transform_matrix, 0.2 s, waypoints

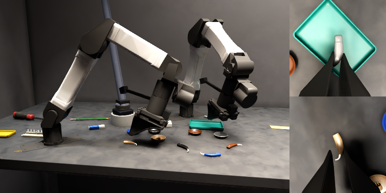R 221 -78 43, -18 -31 -93, -65 75 -13, 19. L 248 258 50, -40 7 -92, 18 98 0, 13. Camera 907 -462 321, -83 52 -20, 53 85 0
right matrix: -0.741 -0.647 -0.180 0.221 -0.581 0.752 -0.312 -0.078 0.337 -0.126 -0.933 0.043; gripper: 0.019
left matrix: -0.900 0.184 -0.396 0.248 0.169 0.983 0.073 0.258 0.403 -0.001 -0.915 0.050; gripper: 0.013

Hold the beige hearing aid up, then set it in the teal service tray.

right matrix: -0.726 -0.633 -0.269 0.218 -0.564 0.772 -0.294 -0.082 0.394 -0.062 -0.917 0.041
left matrix: -0.901 0.198 -0.385 0.245 0.172 0.980 0.101 0.265 0.397 0.025 -0.917 0.037; gripper: 0.010
